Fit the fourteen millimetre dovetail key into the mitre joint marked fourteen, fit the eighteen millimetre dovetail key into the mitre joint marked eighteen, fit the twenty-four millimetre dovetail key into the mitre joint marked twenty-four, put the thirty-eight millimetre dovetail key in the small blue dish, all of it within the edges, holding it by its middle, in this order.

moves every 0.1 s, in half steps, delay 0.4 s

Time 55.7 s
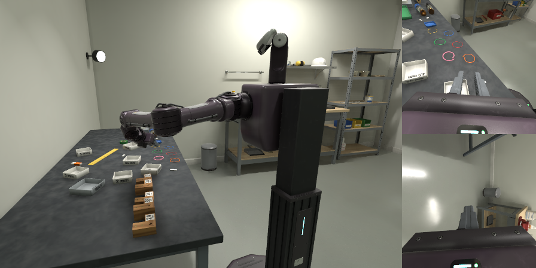C514 R601575669466573560476432569000e604580565 L436582538532555577593495464024e470529432

B559494494
B559493493
B558493493
B558494493
B557494494
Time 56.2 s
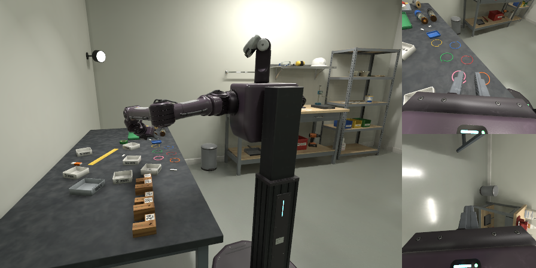C514 R597575700467573560478432570000e597580596 L429582574534555576592495462024e461529466

B556494494
B555494494
B554494494
B553494494
B552494494
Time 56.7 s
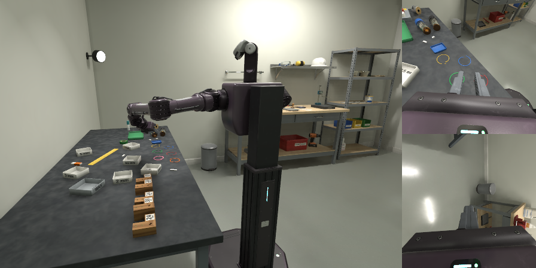C514 R595575731469573561480432570000e592580627 L423582608536555575591495460024e452529500

B550494494
B548495494
B545495495
B543495495
B541496496
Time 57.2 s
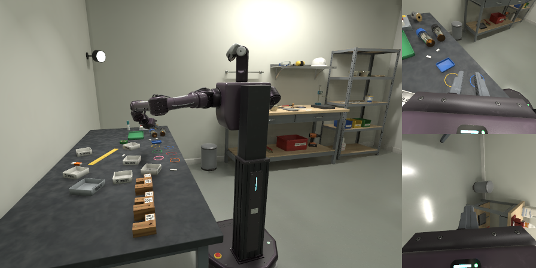C514 R593575759470573562481432571000e588580655 L418582640538555575590495458024e445529532

B539496496
B536496496
B534496496
B531497496
B528497497
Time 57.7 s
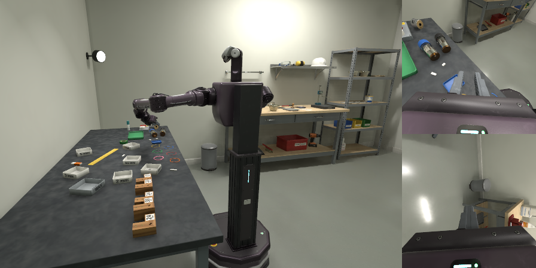C514 R592575781472573562482432571000e585580678 L415582666539555574590495456024e440529557

B524497497
B522498498
B519498498
B516498498
B512499498
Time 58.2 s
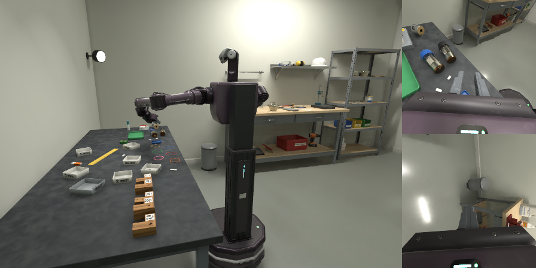C514 R592575798472573563483432571000e583580693 L413582685540555573589495455024e437529575

B509499499
B506499500
hold
hold
hold
